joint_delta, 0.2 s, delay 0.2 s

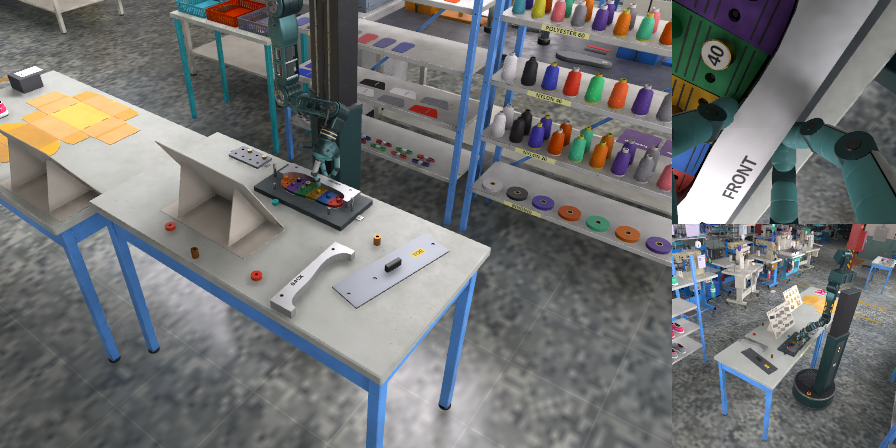R joints -103 -7 108 -40 -93 -102, 91 278 47, 0 1 -100, -94 -35 -1, 21, tips 0 -45 153, 5 3 150, -5 3 151. Torso joints 822. Base. Camera 966 1780 1204, -41 -67 -62, -85 53 -1

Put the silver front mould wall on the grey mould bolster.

R498499500498501502509t500527491i477486478m524486477 B500500500
